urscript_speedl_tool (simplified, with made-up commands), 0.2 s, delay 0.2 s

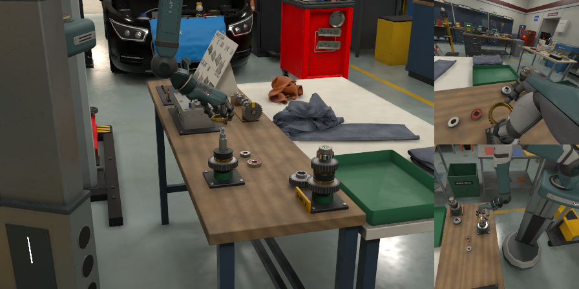R 4 497 1526, 25 86 45, 88 0 -47, 34, tips 15 12 125, 14 76 125, 6 45 63. Base. Camera 698, -1 36 93, 100 2 0

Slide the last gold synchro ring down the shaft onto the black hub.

speedl(in_tool([-0.009, 0.010, -0.003, -0.01, 0.00, 0.02]), a=5)
rq_move(206)
set_thumb([0.000, 0.000, 0.000])
set_index([0.000, 0.000, 0.000])
set_middle([0.000, 0.000, 0.000])
set_base([0.000, 0.000, 0.00])
